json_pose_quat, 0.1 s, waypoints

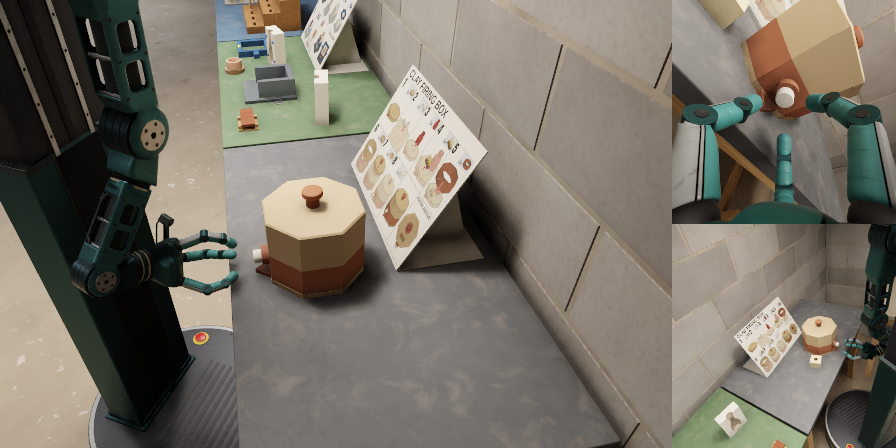R 212 13 48, 85 52 -10, 50 -71 50, 54, tips 0 -35 152, 30 18 153, -30 18 152. Base. Camera 668 -616 725, -27 74 -62, 94 34 -1
{"arm": {"position": [0.212, 0.013, 0.048], "rotation": [0.008, -0.637, -0.380, -0.671], "gripper": 0.054, "thumb": [0.000, -0.035, 0.152], "index": [0.030, 0.018, 0.153], "middle": [-0.030, 0.018, 0.152]}, "base": [0.000, 0.000, 0.000]}

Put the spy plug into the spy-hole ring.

{"arm": {"position": [0.172, -0.011, 0.050], "rotation": [0.011, -0.636, -0.382, -0.671], "middle": [-0.030, 0.017, 0.152]}, "base": [0.000, 0.000, 0.001]}
